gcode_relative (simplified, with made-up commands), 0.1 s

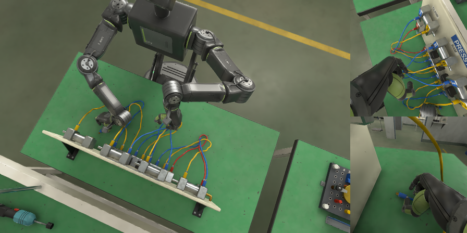R 580 -136 873, 48 -15 -87, -30 -95 0, 14, tips 17 26 106, 17 68 107, 7 44 74, -10 40 66, -21 39 60. L 485 201 1157, 39 -52 -76, 0 -83 56, 15, tips 17 -26 106, 17 -68 108, 6 -44 74, -10 -40 66, -21 -39 59. Base. Camera 640 328 2110, -22 -9 -97, -39 92 0

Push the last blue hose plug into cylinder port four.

T1 G91 G1 X-2.6 Y0.2 Z-5.4 A0.7 B2.0 C-1.0 S14.6
